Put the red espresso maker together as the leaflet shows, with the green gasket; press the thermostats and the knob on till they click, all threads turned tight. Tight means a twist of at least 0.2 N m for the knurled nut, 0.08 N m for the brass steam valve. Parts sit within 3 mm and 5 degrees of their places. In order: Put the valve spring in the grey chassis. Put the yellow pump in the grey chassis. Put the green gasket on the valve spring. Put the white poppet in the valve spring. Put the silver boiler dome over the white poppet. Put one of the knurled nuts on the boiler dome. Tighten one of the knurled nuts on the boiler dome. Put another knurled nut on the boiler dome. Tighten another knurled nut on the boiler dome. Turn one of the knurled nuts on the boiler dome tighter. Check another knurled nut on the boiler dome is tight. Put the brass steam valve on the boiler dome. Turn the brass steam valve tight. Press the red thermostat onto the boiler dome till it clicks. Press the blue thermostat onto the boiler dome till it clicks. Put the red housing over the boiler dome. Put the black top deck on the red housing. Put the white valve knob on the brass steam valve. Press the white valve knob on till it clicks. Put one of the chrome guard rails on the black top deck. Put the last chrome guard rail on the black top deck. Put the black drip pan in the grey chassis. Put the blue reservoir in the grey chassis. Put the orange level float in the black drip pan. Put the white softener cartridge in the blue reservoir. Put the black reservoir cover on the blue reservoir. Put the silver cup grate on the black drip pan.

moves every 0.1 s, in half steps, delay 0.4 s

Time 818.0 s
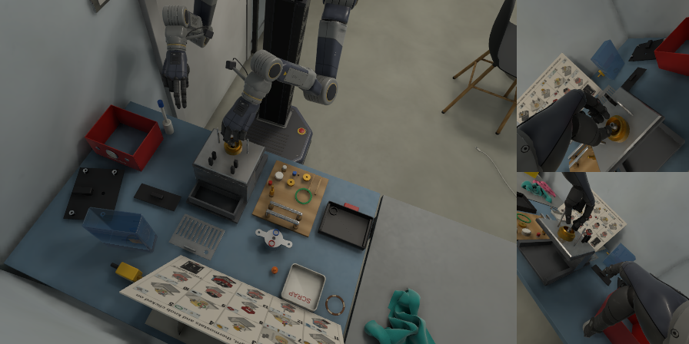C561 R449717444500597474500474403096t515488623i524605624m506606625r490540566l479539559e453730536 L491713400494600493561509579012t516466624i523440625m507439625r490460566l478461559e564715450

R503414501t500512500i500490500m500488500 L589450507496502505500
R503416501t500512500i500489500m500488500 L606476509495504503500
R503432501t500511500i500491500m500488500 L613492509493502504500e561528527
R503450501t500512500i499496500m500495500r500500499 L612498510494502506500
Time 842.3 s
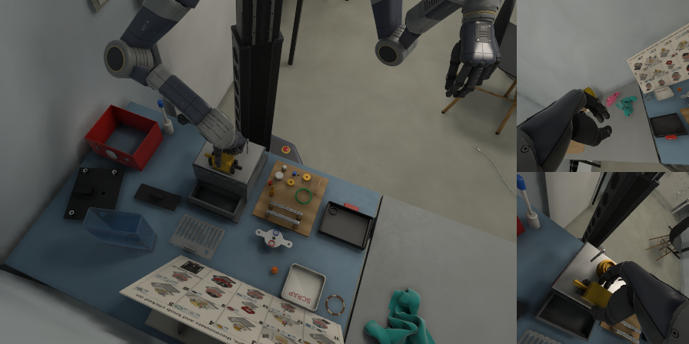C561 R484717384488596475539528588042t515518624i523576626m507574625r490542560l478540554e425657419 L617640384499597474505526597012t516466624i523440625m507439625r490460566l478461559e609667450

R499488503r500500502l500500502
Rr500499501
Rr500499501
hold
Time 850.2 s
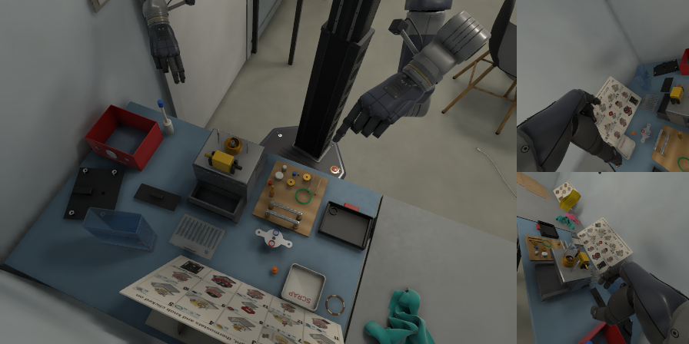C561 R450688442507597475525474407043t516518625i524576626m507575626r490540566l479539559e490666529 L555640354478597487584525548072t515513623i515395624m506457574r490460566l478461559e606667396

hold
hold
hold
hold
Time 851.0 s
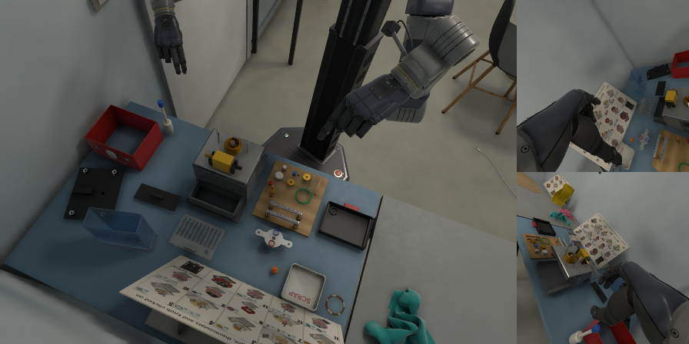C561 R451688447506597475521474406043t516518625i524576626m507575626r490540566l479539559e495666532 L551640354477597488586525544072t515513623i515395624m506457574r490460566l478461559e604667394

hold
hold
hold
hold
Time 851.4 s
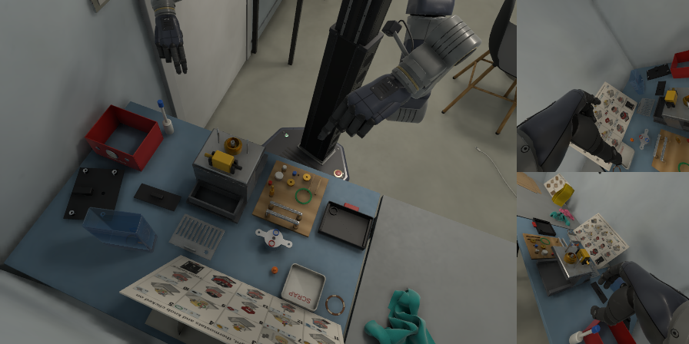C561 R451688447506597475521474406043t516518625i524576626m507575626r490540566l479539559e495666532 L551640354477597488586526544072t515513623i515395624m506457574r490460566l478461559e604667394

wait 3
Le520496495
Le542492490
Le553488488
Le556484489
Le558480488
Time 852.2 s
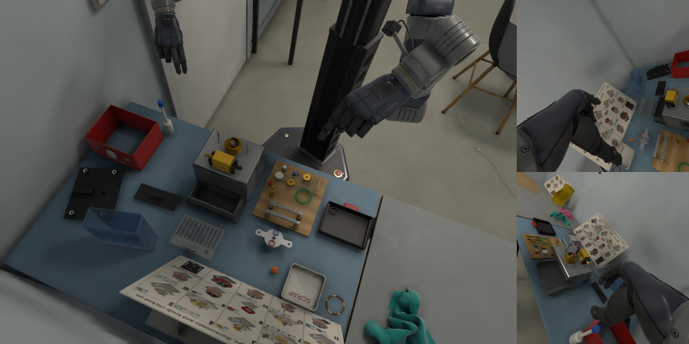C561 R451688447506597475521474406043t516518625i524576626m507575626r490540566l479539559e495666532 L551640354477597488586525544072t515513623i515395624m506457574r490460566l478461559e606666394

Le558478488
Le559474490
Le560468489
Le563462489
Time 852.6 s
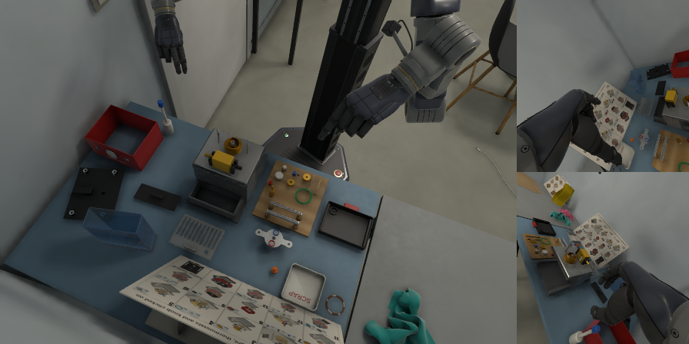C561 R451688447506597475521474406043t516518625i524576626m507575626r490540566l479539559e495666532 L551640354478597488586525544072t515513623i515395624m506457574r490460566l478461559e619663391

Le561458490
Le551462492
hold
hold
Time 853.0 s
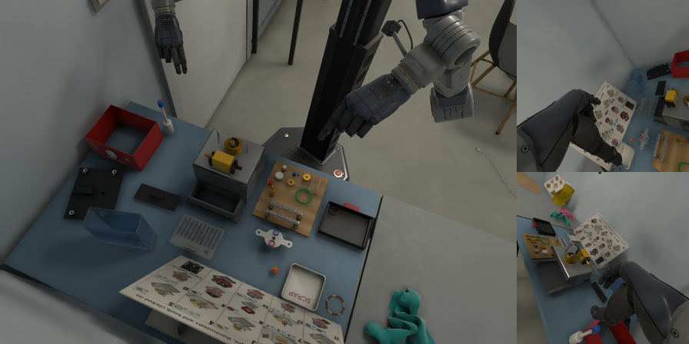C561 R451688447506597475521474406043t516518625i524576626m507575626r490540566l479539559e495666532 L551640354478597488586525544072t515513623i515395624m506457574r490460566l478461559e632656389

hold
hold
L509524516502506499500t500487501i500508501
L517552530503514498500t500483500i500512501
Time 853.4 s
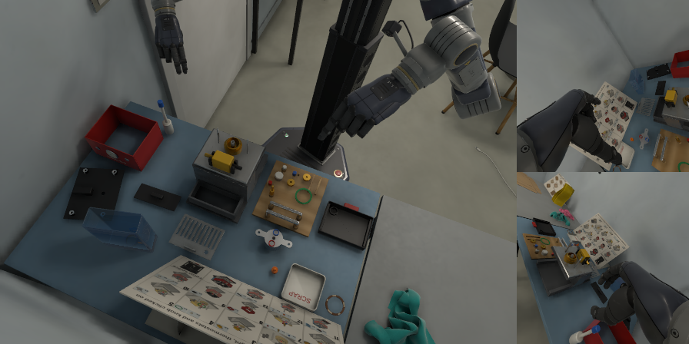C561 R451688447506597475521474406043t516518625i524576626m507575626r490540566l479539559e495666532 L551640354477597488586525544072t515513623i515395624m506457574r490460566l478461559e639651388

L524574539505518497500t500485498i500512501e509548573
L527588544506522494500t500489493i500507499
L527592547508524493500t500488485i500508489
L523594544508522493500t500490486i500510485
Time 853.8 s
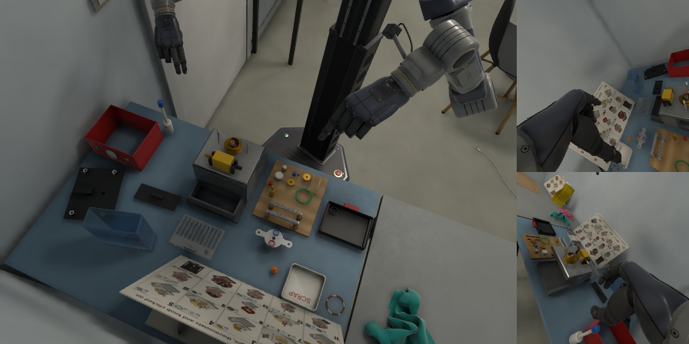C561 R451688446506597475521474406043t516518625i524576626m507575626r490540566l479539559e495666532 L553646357478597491588524540057t515502624i515403626m506457574r490460566l478461559e639656394

L517598534506522494500t501489489i501510483e465544584
L513602523505524493500t501488496i501510491e437544575
L508604514505524493500t502486498i502510496e420540562
L505606509505524493500i501511499e423530546
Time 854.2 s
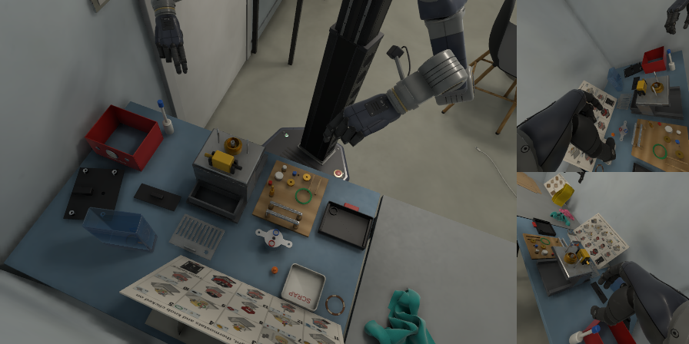C561 R451688447506597475521474406043t516518625i524576626m507575626r490540566l479539559e495666532 L558667367481598499595519526034t516486611i515418617m506457574r490460566l478461559e638668414

L505608504504524491500i502510500e436518529
L504608502504524491500i500505500e455508514
L502606503504522491500t499504500i500504500e480502497
L501606502502522492500t500502500i500502500e503500485
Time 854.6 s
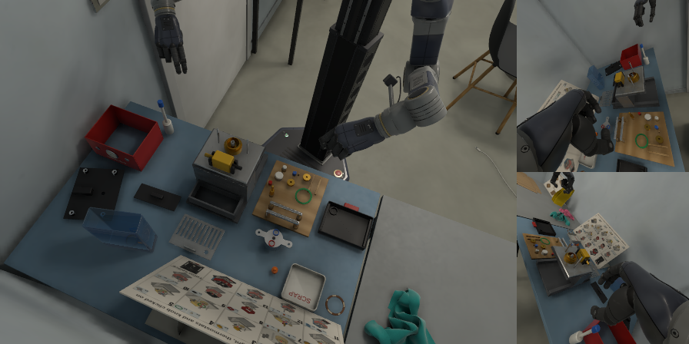C561 R451688447506597475521474406043t516518625i524576626m507575626r490540566l479539559e494666532 L560690371486599507599514509013t517472606i517430608m506457574r490460566l478461559e621676429

L502606499502518495500t500499500e510498481
L502606499501510497500t500501500e509496483
L502606499499504498500t500497499i501505498m500500499r500500499l501500499
L503604501t500499499i500502499m501500500r500499500l501500500
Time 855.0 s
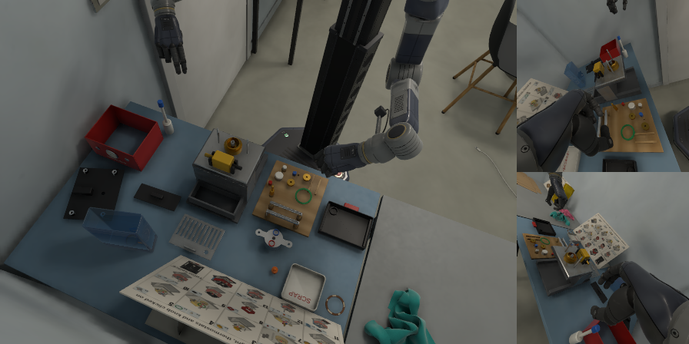C561 R451688447506597475521474406043t516518625i524576626m507575626r490540566l479539559e495666532 L560718371495599512599507490010t518472606i518436608m506457574r490460566l478461559e616677430

L501598502t500495498i500505498m500500498r500499498l501500499
L500586500t500500501i499498501m500500501r500500501l500500501
L502560499
L503532501r500500501
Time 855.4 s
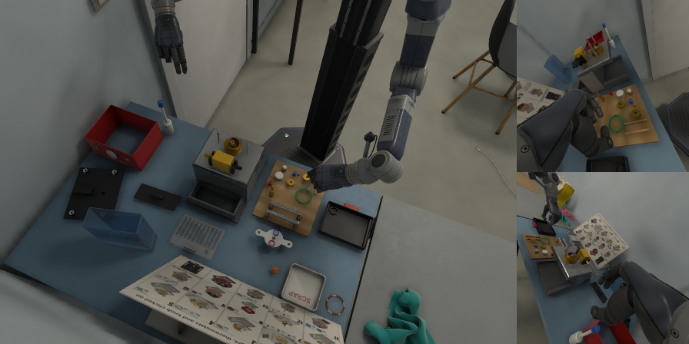C561 R451688447506597475521474406043t516518625i524576626m507575626r490540566l479539559e495666532 L560742371496599513599506487006t518469605i518439607m506457573r490460566l479461559e618677426

L503512501
hold
L501498502500500500500
hold
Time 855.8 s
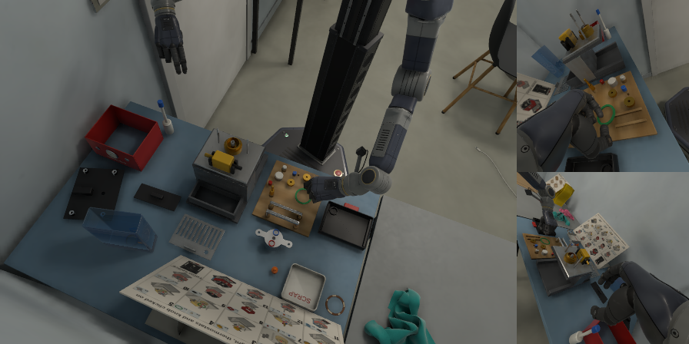C561 R451688446506597475521474406043t516518625i524576626m507575626r490540566l479539559e495666532 L560754371496599513599505487007t518469606i518437608m506457574r490460566l479461560e618676421

hold
L488508500
L477518497500502500500
L478530498
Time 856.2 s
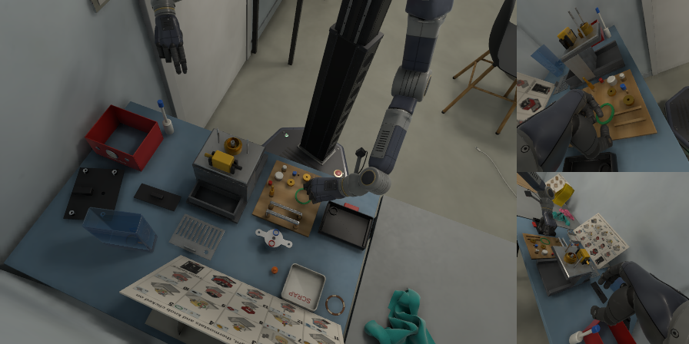C561 R451688447506597475521474406043t516518625i524576626m507575626r490540566l479539559e495666532 L560754371496599513599505487007t518469607i518437608m506457574r490460566l479461560e618676421

L485540497
L493536499
L500526500
L503512501
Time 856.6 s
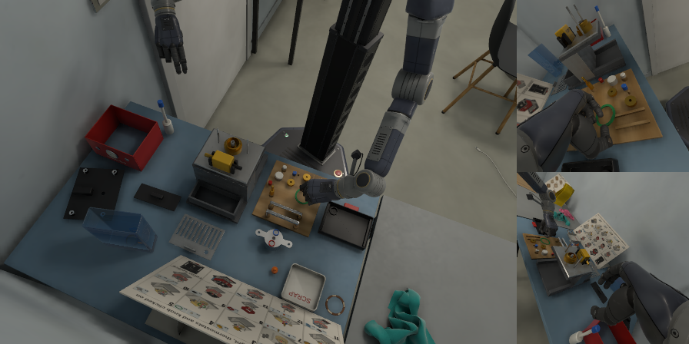C561 R451688447506597475521474406043t516518625i524576626m507575626r490540566l479539559e495666532 L557758371497599513599505486007t518469607i518437608m506457574r490460566l479461560e617675416

hold
L501500502
L501500502
hold
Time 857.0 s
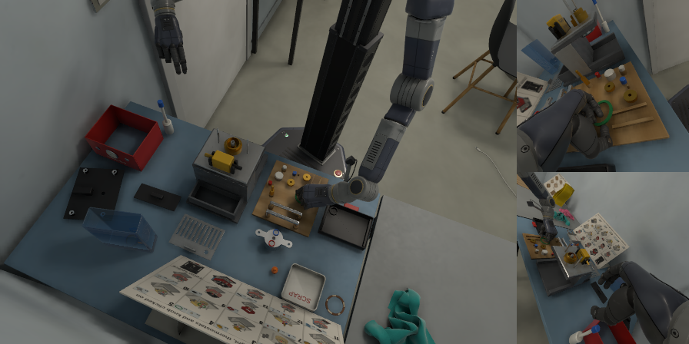C561 R451688447506597475521474406043t516518625i524576626m507575626r490540566l479539559e495666532 L556764370497599513599505486007t518469607i518437608m506457574r490460566l479461560e615674412

hold
hold
hold
hold
L499500503
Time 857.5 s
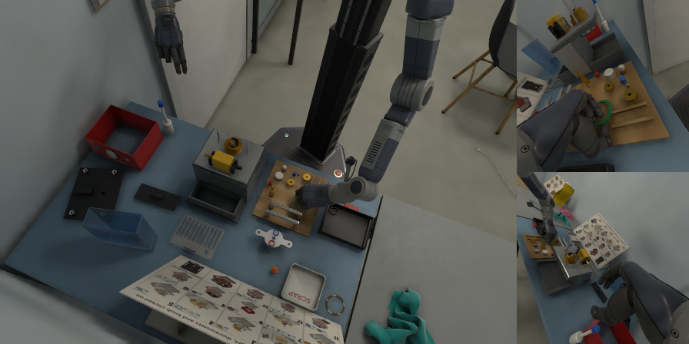C561 R451688447506597475521474406043t516518625i524576626m507575626r490540566l479539559e495666532 L555764370496599513599505486007t518469607i518437608m506457574r490460566l479461560e615674412

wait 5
Lt500499500
L503500501
hold
L501500502
hold
hold
Lt500495500i501505500
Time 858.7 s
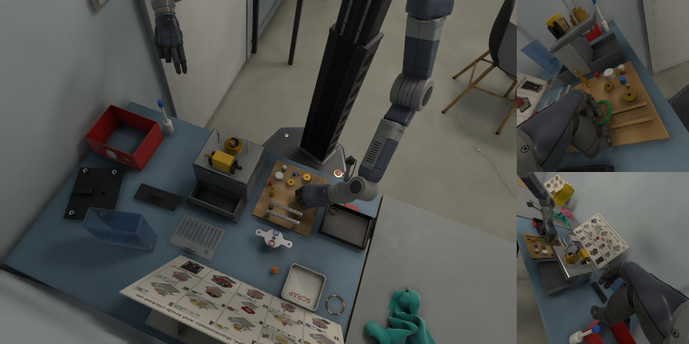C561 R451688447506597475521474406043t516518625i524576626m507575626r490540566l479539559e495666532 L555764370497599513599505486007t518469606i518437608m506457574r490460566l479461560e615674412

hold
Lt500496500i501505500
Li500505500
Lt500499500i500505500
Lt500499500i501505500
Lt500498500i501505499
Lt500501500i500501499
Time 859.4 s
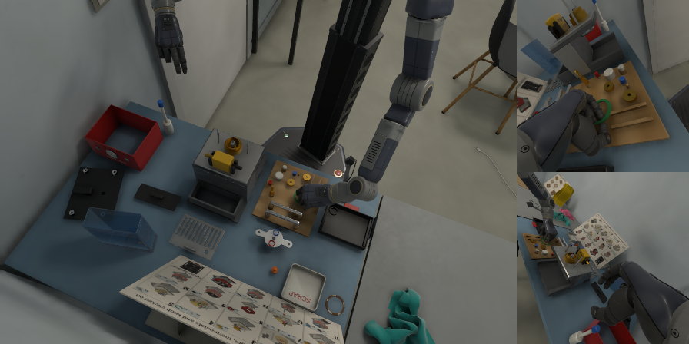C561 R451688447506597475521474406043t516518625i524576626m507575626r490540566l479539559e495666532 L555764371496599513599505486000t518464606i519443608m506457574r490460566l479461560e615674412

Lt500498498i500503497m500500498r500500498l500500498
Lm500500497r500500497
Lt501496498i501504498m500500497l501500497
Lm500500497r500500497
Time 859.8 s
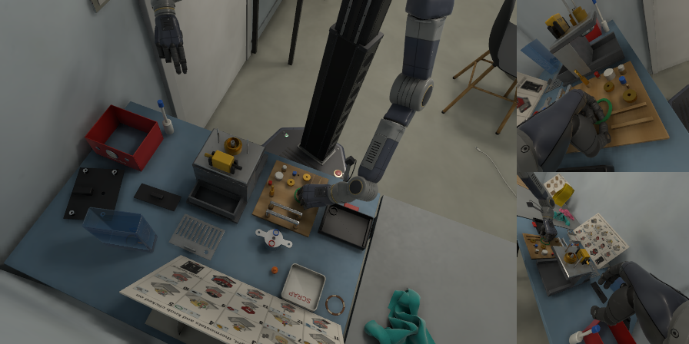C561 R451688447506597475521474406043t516518625i524576626m507575626r490540566l479539559e495666532 L555764371496599513599505486000t518464607i519447608m506457574r490460566l479461560e615674412

L503500501m500500497r500500497l501499498
Li500503499m500500497l500500498
Lm500500497r500500497l500500498
L501500502
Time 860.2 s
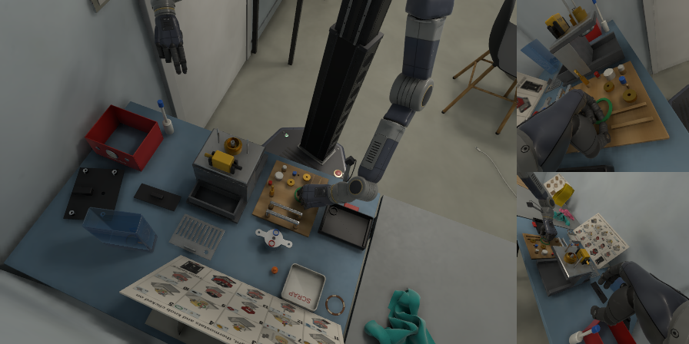C561 R451688447506597475521474406043t516518625i524576626m507575626r490540566l479539559e495666532 L555764371496599513599505486000t518463605i519447607m506457570r490460563l479461557e615674412

Lm500500497r500499497l500499498
hold
hold
L501478502m500499499r500499499l500499499
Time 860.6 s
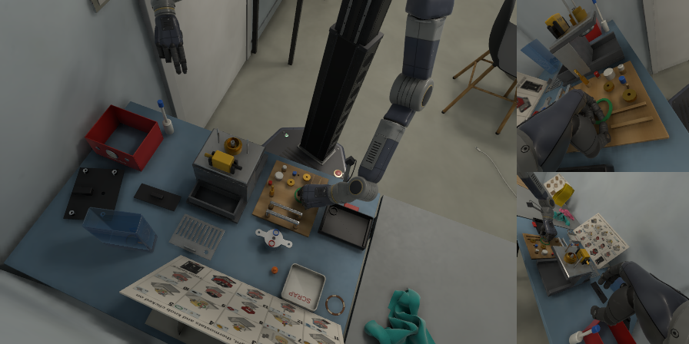C561 R451688447506597475521474406043t516518625i524576626m507575626r490540566l479539559e495666532 L555765371496599513599505486000t518463606i519447608m506457567r490460559l479460554e615674412

L501452502
L503432501
L501420502
L501416502
L501416502500498500500
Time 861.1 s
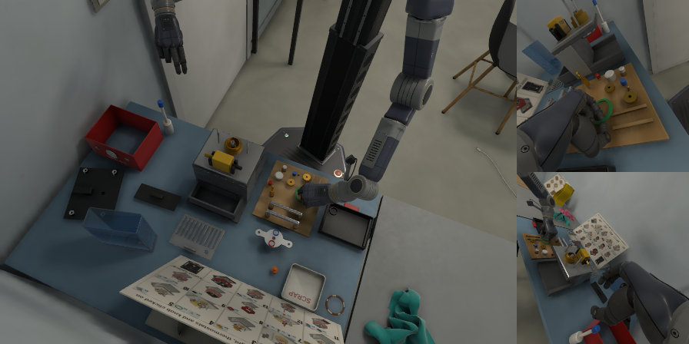C561 R451688446506597475521474406043t516518625i524576626m507575626r490540566l479539559e495666532 L555760370496599513599505486000t518463606i519447608m506456565r490458558l478459552e616675415

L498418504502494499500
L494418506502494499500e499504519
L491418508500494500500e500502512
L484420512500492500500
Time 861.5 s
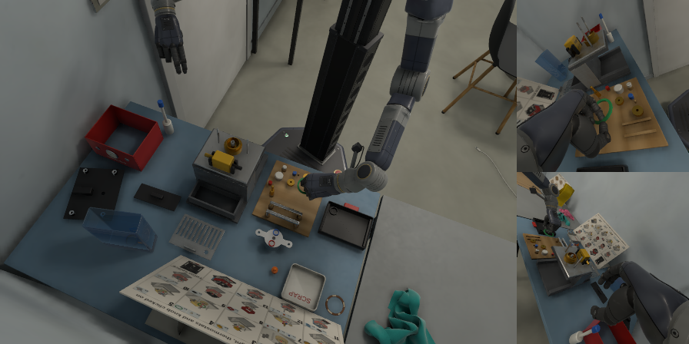C561 R451688447506597475521474406043t516518625i524576626m507575626r490540566l479539559e495666532 L555741371496599512599506487000t518463606i519447608m506456565r490458558l478458552e617676424

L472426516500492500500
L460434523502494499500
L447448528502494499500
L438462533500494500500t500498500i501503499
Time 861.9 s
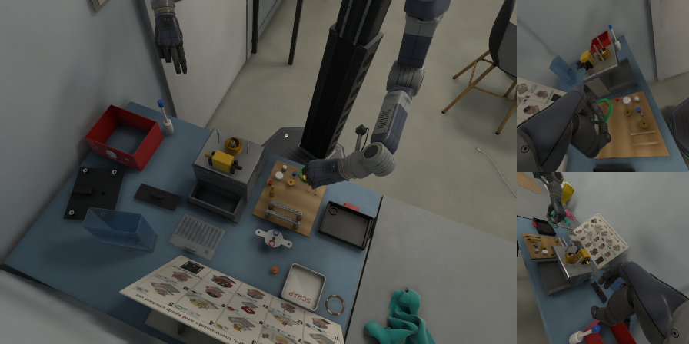C561 R451688447506597475521474406043t516518625i524576626m507575626r490540566l479539559e495666532 L552721372496599512600505494000t518463606i519447608m506456565r490458558l478458552e615677428

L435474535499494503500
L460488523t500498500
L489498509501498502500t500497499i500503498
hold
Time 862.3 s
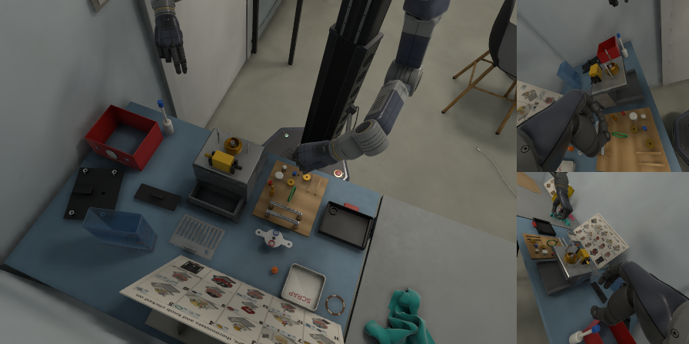C561 R451688447506597475521474406043t516518625i524576626m507575626r490540566l479539559e495666532 L539710379496599512600505498000t518461605i520450607m506456565r490458558l478458552e614677427

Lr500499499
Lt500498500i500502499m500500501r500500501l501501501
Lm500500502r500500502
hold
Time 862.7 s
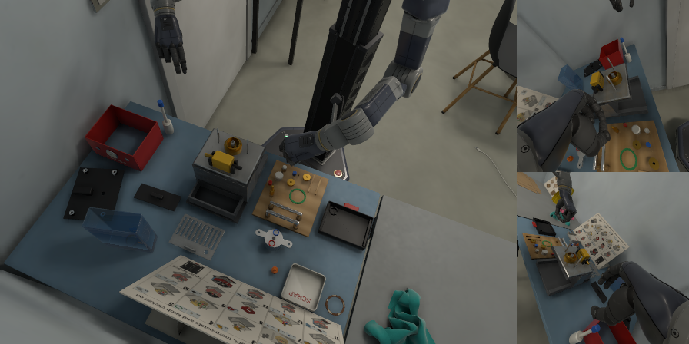C561 R451688447506597475521474406043t516518625i524576626m507575626r490540566l479539559e495666532 L535710381495599512600505500000t518461605i519450607m506456565r490458558l478458552e613677427

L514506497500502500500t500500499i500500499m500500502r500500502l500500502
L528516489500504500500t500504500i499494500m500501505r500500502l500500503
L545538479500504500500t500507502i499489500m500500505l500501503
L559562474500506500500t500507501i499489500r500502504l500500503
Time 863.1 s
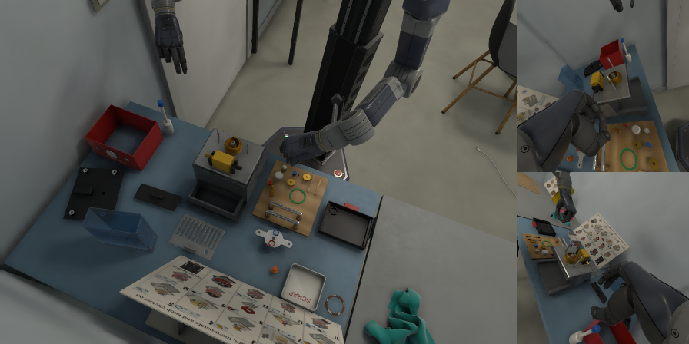C561 R451688447506597475521474406043t516518625i524576626m507575626r490540566l479539559e495666532 L536710381495599512600505499000t518461606i519449608m507456566r490458559l479459553e613677427

L563576473500508500500m500500502r500502504l500500502
L563578473500510500500m500500502l500500502
L552584478500510500500m500500503r500500502
L537592484500508500500
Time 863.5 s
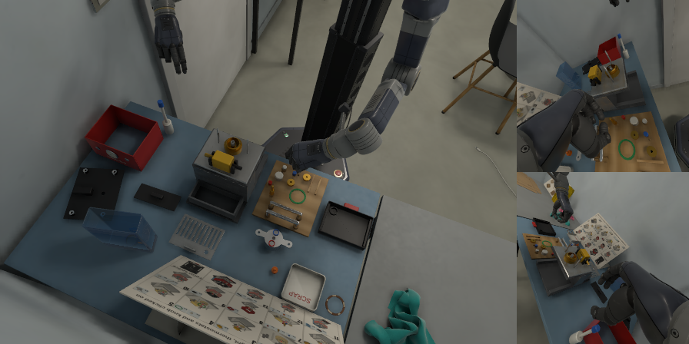C561 R451688447506597475521474406043t516518625i524576626m507575626r490540566l479539559e495666532 L544718376495599513600505496004t518467607i518440607m507456571r490459562l478460557e613678430

L522592490500506500500l500501501e519492464
L511586496497504499500e515492462
L506566499e507494471
L503540501e499498482
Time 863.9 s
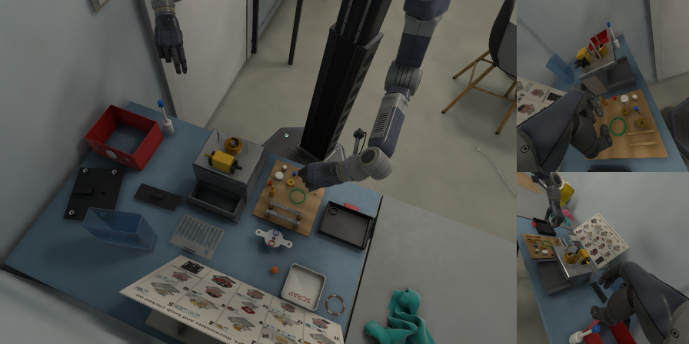C561 R451688447506597475521474406043t516518625i524576626m507575626r490540566l479539559e495666532 L556740371496599514599506489007t518469606i518437607m507456574r490460565l478460559e615677426

L501518502l501500500
hold
L501498502500500500500
hold
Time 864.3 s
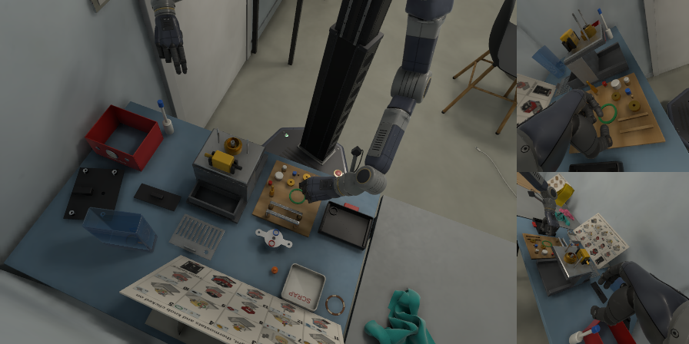C561 R451688446506597475521474406043t516518625i524576626m507575626r490540566l479539559e495666532 L557753371497599513599505487007t518469607i518437607m507456574r490460566l478461559e617676419

hold
L489508501
L476518502
L476530502
L481540504
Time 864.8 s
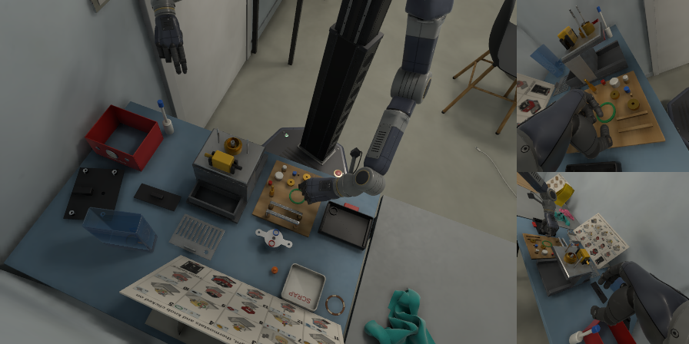C561 R451688447506597475521474406043t516518625i524576626m507575626r490540566l479539559e495666532 L556754371497599513599505487008t518469607i518437607m507456574r490460566l479461559e617676419

L492538502499500503500
L498526501
L501512502
L503504501
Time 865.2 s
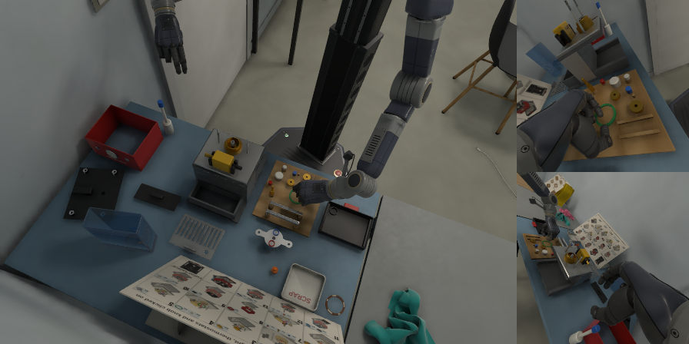C561 R451688447506597475521474406043t516518625i524576626m507575626r490540566l479539559e495666532 L551761371497599513599505487008t518469607i518437607m507456574r490460566l479461559e615675414

hold
hold
hold
hold
